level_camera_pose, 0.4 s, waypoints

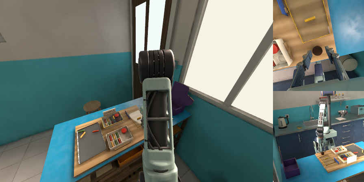R 80 611 497, 0 100 -1, 88 1 48, 54. Base. Camera 687, 0 51 86, 100 0 0
R520653374500600499588501548054 B500500500

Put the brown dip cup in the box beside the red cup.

R519654373500600499588500548054
